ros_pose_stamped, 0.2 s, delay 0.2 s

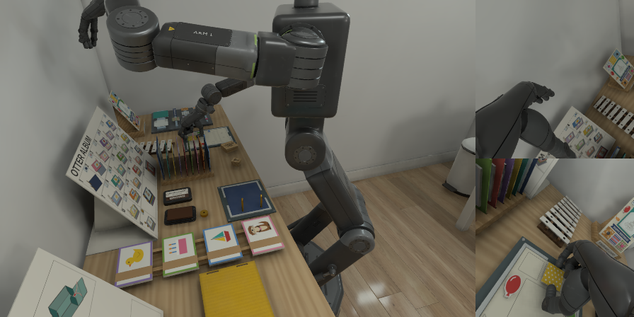R 438 -249 810, 3 -1 -100, 93 36 2, 20, tips 17 22 107, 17 70 108, 6 44 65, -10 42 58, -22 41 53. L 562 -6 1268, 1 -5 -100, -100 6 -1, 96, tips 15 12 123, 21 -106 124, 4 -106 125, -13 -107 122, -28 -104 102. Base. Camera 41 830 1419, 15 -83 -54, -99 -15 -5
right_pose: {position: {x: 0.4383, y: -0.2491, z: 0.8099}, orientation: {x: 0.566, y: 0.825, z: 0.003, w: 0.014}}
right_gripper: {position: 0.0202}
right_thumb: {thumb_x: 0.0171, thumb_y: 0.0217, thumb_z: 0.1070}
right_index: {index_x: 0.0173, index_y: 0.0698, index_z: 0.1081}
right_middle: {middle_x: 0.0065, middle_y: 0.0440, middle_z: 0.0650}
right_ring: {ring_x: -0.0098, ring_y: 0.0419, ring_z: 0.0584}
right_little: {little_x: -0.0217, little_y: 0.0411, little_z: 0.0530}
left_pose: {position: {x: 0.5622, y: -0.0065, z: 1.2677}, orientation: {x: 0.686, y: -0.727, z: 0.023, w: 0.015}}
left_gripper: {position: 0.0960}
left_thumb: {thumb_x: 0.0151, thumb_y: 0.0120, thumb_z: 0.1231}
left_index: {index_x: 0.0211, index_y: -0.1057, index_z: 0.1242}
left_middle: {middle_x: 0.0040, middle_y: -0.1063, middle_z: 0.1253}
left_ring: {ring_x: -0.0125, ring_y: -0.1069, ring_z: 0.1216}
left_little: {little_x: -0.0281, little_y: -0.1044, little_z: 0.1022}
base: {forward: 0.0000, left: 0.0000, turn_left: 0.000}

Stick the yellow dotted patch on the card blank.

right_pose: {position: {x: 0.4384, y: -0.2492, z: 0.8030}, orientation: {x: 0.567, y: 0.823, z: 0.004, w: 0.016}}
right_gripper: {position: 0.0053}
right_thumb: {thumb_x: 0.0167, thumb_y: 0.0240, thumb_z: 0.1057}
right_index: {index_x: 0.0180, index_y: 0.0647, index_z: 0.1060}
right_middle: {middle_x: 0.0065, middle_y: 0.0440, middle_z: 0.0649}
right_ring: {ring_x: -0.0099, ring_y: 0.0412, ring_z: 0.0589}
right_little: {little_x: -0.0214, little_y: 0.0412, little_z: 0.0529}
left_pose: {position: {x: 0.5623, y: -0.0064, z: 1.2678}, orientation: {x: 0.686, y: -0.727, z: 0.023, w: 0.015}}
base: {forward: -0.0001, left: -0.0001, turn_left: 0.000}
